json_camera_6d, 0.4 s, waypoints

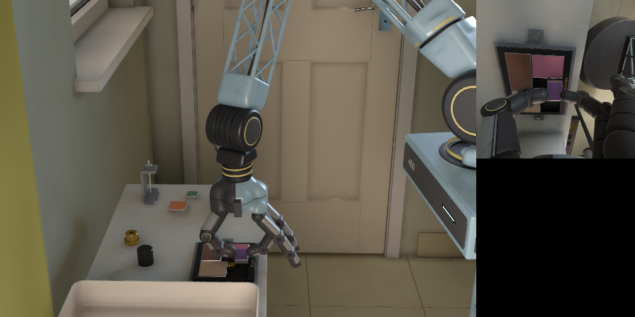R 9 195 1461, 6 91 40, 100 -4 -6, 19, tips 0 -24 158, 30 105 171, 0 18 160, -30 106 171. Camera 796, -1 -91 -40
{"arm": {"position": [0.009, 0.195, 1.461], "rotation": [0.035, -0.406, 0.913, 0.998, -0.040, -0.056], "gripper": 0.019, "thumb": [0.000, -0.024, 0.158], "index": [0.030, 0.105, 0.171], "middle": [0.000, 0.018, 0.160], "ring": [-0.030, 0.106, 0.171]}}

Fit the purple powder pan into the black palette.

{"arm": {"position": [0.010, 0.204, 1.466], "rotation": [0.035, -0.406, 0.913, 0.998, -0.040, -0.056], "gripper": 0.005, "thumb": [0.000, -0.023, 0.157], "index": [0.030, 0.106, 0.171], "middle": [0.000, 0.014, 0.158], "ring": [-0.030, 0.106, 0.171]}}
